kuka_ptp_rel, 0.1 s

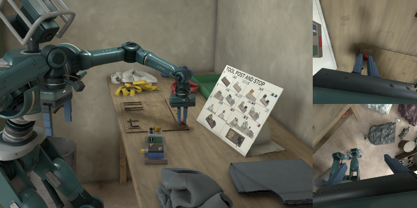R joints 135 81 -102 127 -64 111 -130, 290 -331 1059, 0 0 -100, 0 -100 0, 110. L joints 96 51 -111 76 -82 75 -44, 535 358 838, 0 -1 -100, -93 -38 0, 14. Torso joints 329. Base. Camera 857 -1369 1519, -24 92 -32, 97 25 0

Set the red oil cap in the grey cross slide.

L: PTP_REL {A1 0.65, A2 0.14, A3 0.26, A4 0.29, A5 0.10, A6 0.81, A7 0.14}
L: GRIP(0.4)
